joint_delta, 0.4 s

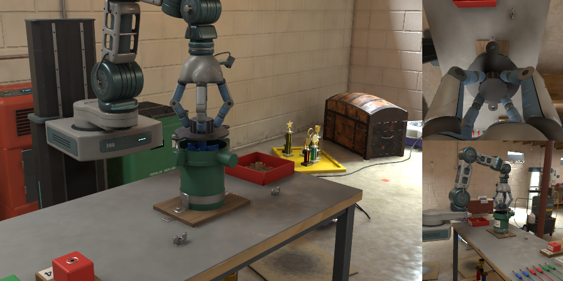R joints 3 -10 3 107 -1 70 48, 557 32 223, 0 0 -100, 76 -65 0, 50, tips 0 -33 157, 34 0 157, 0 36 157, -35 0 157. Torso joints 577. Base. Camera 1438 -670 486, -74 62 -27, 64 77 0

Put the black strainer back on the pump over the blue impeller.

R499499505515500481501485t500513495i477500491m500478491r523500491 B500500500
